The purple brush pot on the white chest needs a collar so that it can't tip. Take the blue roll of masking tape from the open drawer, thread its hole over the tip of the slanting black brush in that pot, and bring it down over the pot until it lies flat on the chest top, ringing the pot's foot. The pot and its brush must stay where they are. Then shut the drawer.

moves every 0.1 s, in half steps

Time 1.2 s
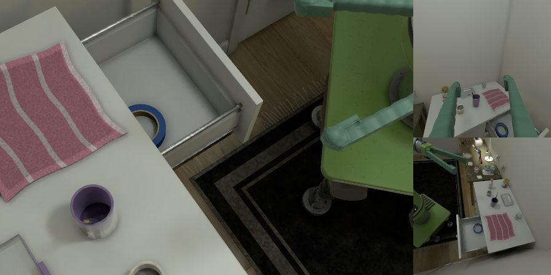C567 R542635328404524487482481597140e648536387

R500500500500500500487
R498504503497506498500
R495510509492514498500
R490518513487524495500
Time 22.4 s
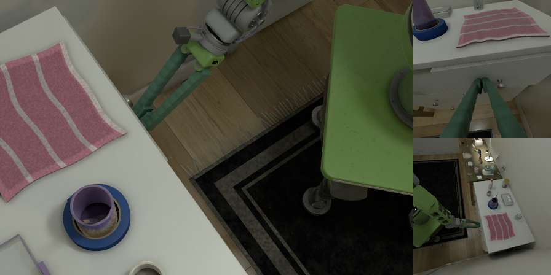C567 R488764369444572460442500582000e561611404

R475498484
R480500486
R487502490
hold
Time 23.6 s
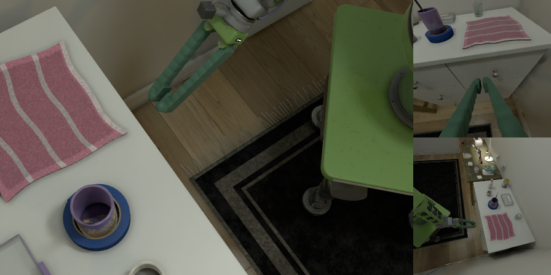C567 R501752377443572460443500582010e565598411

R558444540501498498540
R543458529501498498540
R529472521498500499540
R515486511498500499540
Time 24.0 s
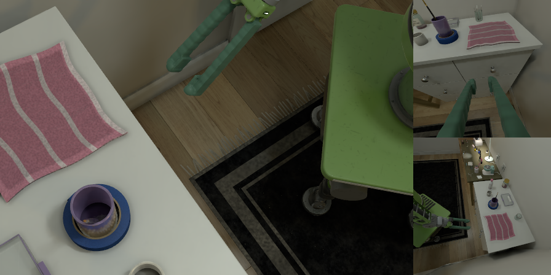C567 R511743384443572460443500582045e570588417

R503496502500498500540
R501502498501498498536
hold
hold
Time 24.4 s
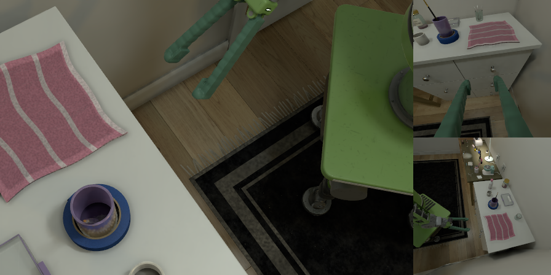C567 R511742385444572460442500581081e570587417

hold
hold
hold
hold
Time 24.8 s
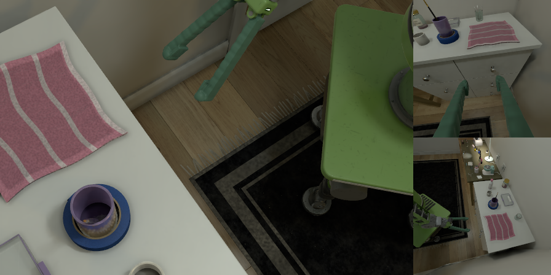C567 R511742385444572460442500581090e570587417

hold
hold
hold
hold
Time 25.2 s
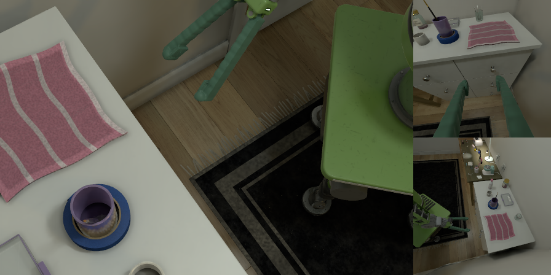C567 R511742385444572460442500581090e570587417

done
